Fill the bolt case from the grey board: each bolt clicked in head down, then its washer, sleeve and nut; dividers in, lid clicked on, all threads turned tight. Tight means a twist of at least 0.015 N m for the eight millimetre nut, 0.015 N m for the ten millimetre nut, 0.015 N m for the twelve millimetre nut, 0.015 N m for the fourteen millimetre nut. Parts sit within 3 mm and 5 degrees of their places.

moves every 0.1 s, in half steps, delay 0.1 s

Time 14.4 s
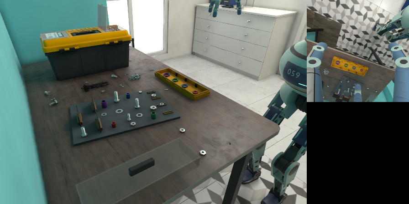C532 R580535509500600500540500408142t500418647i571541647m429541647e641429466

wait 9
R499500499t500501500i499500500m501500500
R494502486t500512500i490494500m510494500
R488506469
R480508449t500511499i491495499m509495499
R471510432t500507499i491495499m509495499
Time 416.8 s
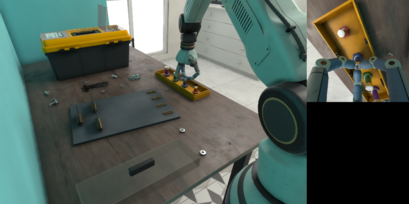C532 R536601462501600501412500548013t500485631i512508631m487507632e541491389

R500502500500612500500
R500502500500610500500
R501502499501610501500
R501502499501612501500
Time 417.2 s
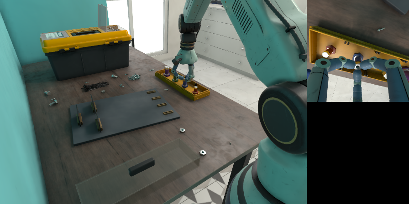C532 R536601462501600501476499597013t500485631i512508631m487507632e541491389

R501502499501610501500i496496497m507498496
R500502500501612501500
R500502500501612501500
R500502500501610501500
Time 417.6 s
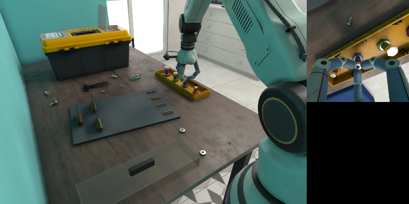C532 R536601462500600501565499576013t500486631i512508631m487507631e541491389

R500502500501608501500
R500502500501610501500
R500502500500610500500
R500502500500610500500
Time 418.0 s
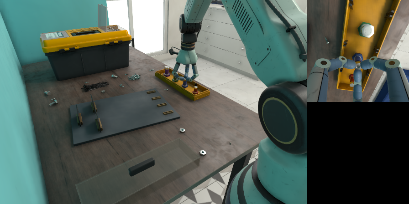C532 R536602462500600501600500504013t500486631i512508631m487507631e541491389

R500502500501612501500
R500502500503612500500
R500502500500612500500
R500502500501612501500
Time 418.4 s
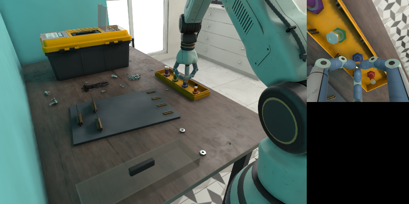C532 R536602462501600501578500437013t500485631i512508631m487507631e541491389

R500502500501604501500
R500502500500564500500
hold
Ri496495497m507499496
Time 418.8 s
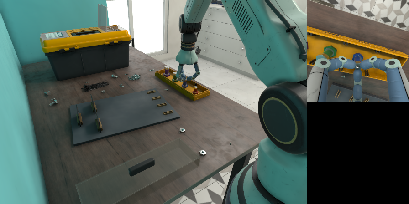C532 R536602462501600501528501404013t500485631i512508631m487507631e541491389

hold
Rt500502499i497496497m505499497
Rt500501500i499499499m502499499
R500502500500496500500t500499500i501501500m499500500
R500502500500494500500t500497500i503502500m497501500
R500500500500486500500t500496500i503502500m496502500
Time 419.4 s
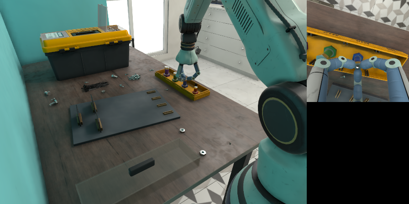C532 R536602462501600501529501404014t500485632i513508631m487507631e541491389

R500500500500450500500
R500500500500410500500
R500500500499394499500t500499501i501501501m499501501
R500500500499390499500i502501501m499501501
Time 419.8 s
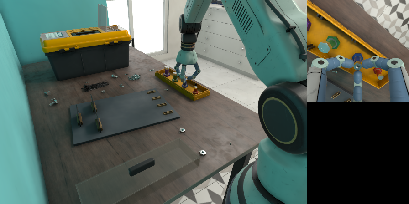C532 R536602462500600501569501427021t500481632i515509631m484509631e541491389

R500500500500390500500
R500500500500388500500
R500498500499390499500
R500500500499388499500
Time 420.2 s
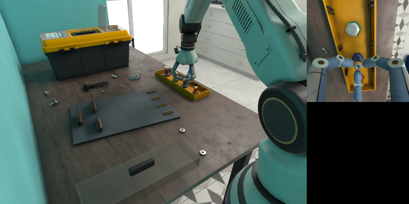C532 R536602462500600501600499502023t500481633i517510632m483509632e541491389

R500500500500390500500
R500500500500390500500
R500500500499390499500
R500500500499390499500
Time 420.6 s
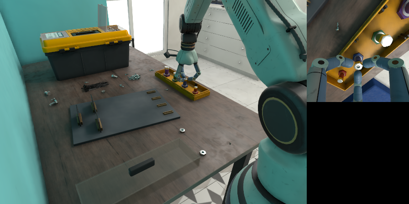C532 R536602462500600502566499575023t500481633i517510632m483510632e541490389

R500500500499390499500
R501500501499388499500
R500500500499388499500
R500500500499390499500
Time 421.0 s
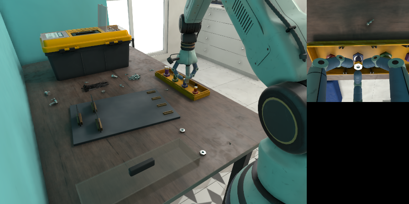C532 R536602462501600501478499598023t500481633i517510632m483510632e541491389

R500500500499390499500
R500500500499390499500
R500500500499388499500
R499500501499390499500
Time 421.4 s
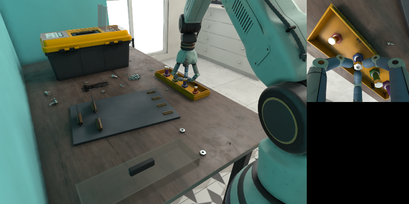C532 R536602462501600501413500550023t500481633i517510632m483510632e541491389

R499500501499390499500
R500500500499390499500
R501500499499390499500
R500500500499390499500
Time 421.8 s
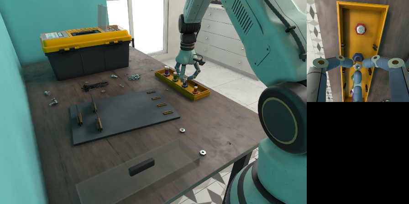C532 R536602462501600501405502470023t500481633i517510632m483510632e541491389

R500500500499390501500
R500500500499390501500
R500500500499390499500
R500500500500396497500
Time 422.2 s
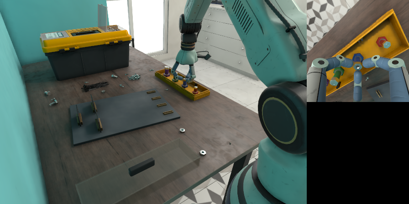C532 R536602462501600501458501409023t500481633i517510632m483510632e541491389

R500500500500436500500
R500500500500478500500
hold
hold
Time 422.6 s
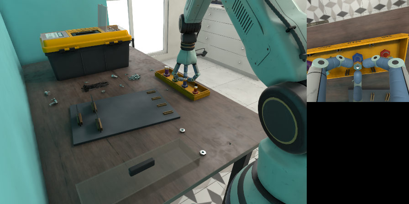C532 R536602462501600501486501401023t500481633i517510632m483510632e541491389

R500500500500502500500t500505500i496498501m504498501
R500500500500504500500
R500500500500506500500t500505500i496498500m504498500
R500500500500512500500t500499500i495497500m501500500
R500500500501548501500t500501499i498499498m502498498
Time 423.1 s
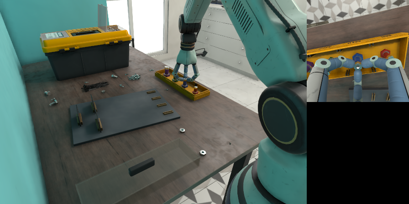C532 R536602462501600501483502401017t500484633i514509633m486508633e541491389

R500500500501588501500t500503497i496497496m505497496
R500500500501606501500t500506497i494496495m508495495
R500502500500610500500t500505497i494496496
R500502500500610500500
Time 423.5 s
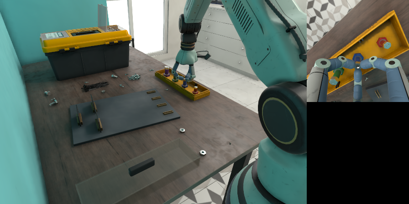C532 R536602462501600502434502425013t500486631i513507631m488508632e541491389

R500502500501610501500i494498497
R500502500501610501500m505495497
R500502500501610501500
R500502500501612501500
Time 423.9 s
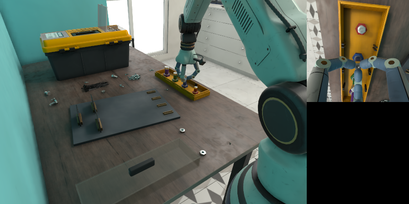C532 R536601462501600501400501498012t500486631i512506631m488508632e541491389

R500502500501610501500
R500504500501612501500
R500504500501610501500
R500504500501610501500
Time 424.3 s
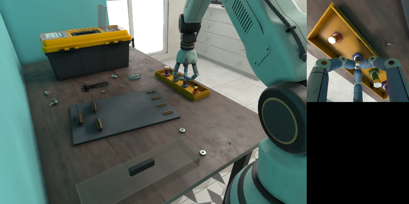C532 R536601462501600502439499579012t500486631i512506631m488507632e541491389

R500504500500610503500
R500504500500612503500
R501504499500610500500
R500504500500610500500
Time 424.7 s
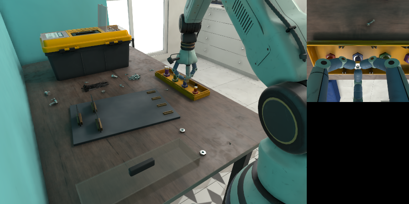C532 R536602462500600501518499598012t500486631i512506631m488507632e541491389

R500504500501610501500i494499497m504494496
R500502500501610501500
R499504499501610501500
R499504499501610501500
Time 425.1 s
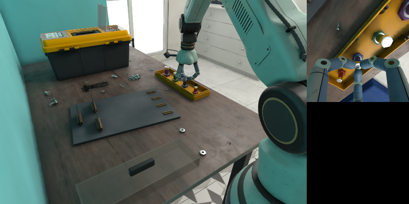C532 R536602462501600501579499562012t500486631i512506631m488507632e541491389

R500504500500612500500
R500504500500610500500
R499504499503610500500
R499504499503612500500
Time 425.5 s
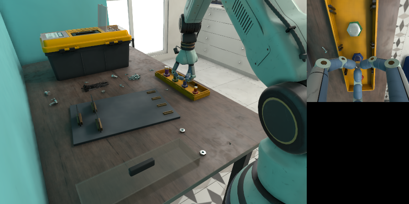C532 R536602462501600501596500474012t500486631i512507631m488507632e541491389

R500504500501610501500
R500504500501608501500
R500504500500604500500
R500504500500564500500
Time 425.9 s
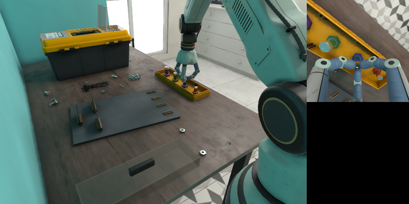C532 R536602462501600502546501411012t500486631i512507631m488506632e541491389

R500502500500522500500
hold
hold
R500504500500496500500t500503498i496499498m504496497
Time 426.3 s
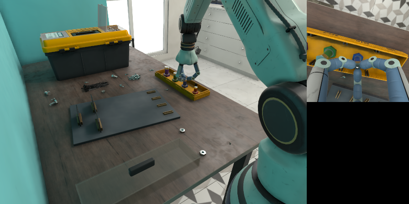C532 R536602462501600501528501404012t500486631i512507631m488506632e541491389

Rt500501499i499500499m501499499
R500502500500494500500t500499500i501501500m499501500
R500502500500486500500t500497500i503502500m497502500
R500502500500450500500t500496500i504502500m496502500
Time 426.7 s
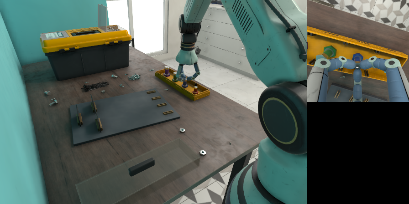C532 R536602462501600501532501405013t500485631i512507631m487507631e541491389

R500502500499412499500
R500500500499394499500i502501501m498501501
R500500500499390499500t500499501m499501501
R500500500499390499500t500499501i501501501m499501501
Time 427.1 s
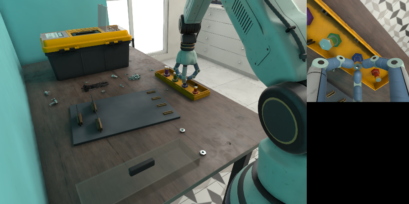C532 R536602462501600501582500443021t500482631i516509631m484508632e541491389

R500500500497388500500t500499501i501501501
R500500500497390500500
R500500500500390500500
R500500500500390500500
